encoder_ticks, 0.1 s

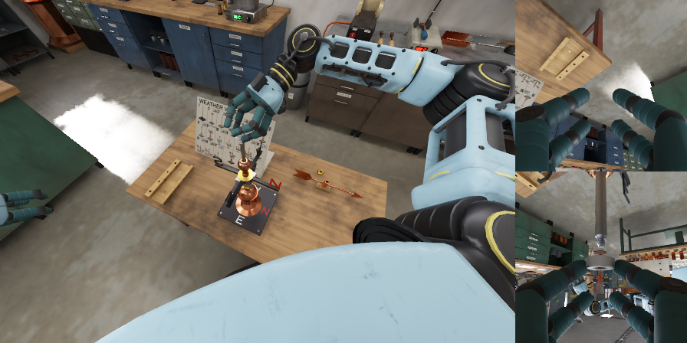R joints 97 58 -94 104 -34 67 19, 422 -80 487, -23 79 -56, -96 -28 0, 23, tips 19 -20 131, 19 19 131, -19 16 130, -19 -17 130. L joints 105 105 -101 126 77 -67 -66, 433 422 397, 50 0 -87, -1 100 0, 21, tips 19 19 131, 19 -19 131, -19 -19 131, -19 19 131. Torso joints 794. Base. Camera 118 -23 781, 51 -18 -84, -34 -94 0
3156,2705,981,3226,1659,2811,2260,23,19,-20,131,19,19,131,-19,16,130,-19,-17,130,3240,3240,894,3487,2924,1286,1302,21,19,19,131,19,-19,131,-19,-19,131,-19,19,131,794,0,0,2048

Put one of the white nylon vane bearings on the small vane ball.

3150,2708,979,3226,1657,2808,2254,8,19,-18,131,19,16,129,-19,16,130,-19,-17,130,3240,3240,894,3486,2924,1286,1302,21,19,19,131,19,-19,131,-19,-20,131,-19,19,131,794,0,0,2048
